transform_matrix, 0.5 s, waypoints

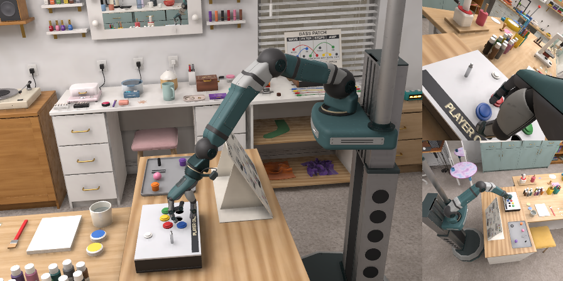R 606 423 90, -11 14 -98, 92 38 -5, 24, tips 15 19 125, 15 73 125, 6 43 73. Base. Camera 365 1611 899, 11 -91 -41, -99 -9 -5
matrix: -0.368 0.924 -0.107 0.606 0.915 0.380 0.137 0.423 0.167 -0.047 -0.985 0.090; gripper: 0.024; thumb: 0.015 0.019 0.125; index: 0.015 0.073 0.125; middle: 0.006 0.043 0.073
base: 0.000 0.000 0.000

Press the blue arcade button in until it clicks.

matrix: -0.349 0.913 -0.211 0.591 0.926 0.371 0.075 0.417 0.146 -0.169 -0.975 0.084; thumb: 0.015 0.020 0.124; middle: 0.006 0.044 0.074
base: 0.000 0.000 0.001
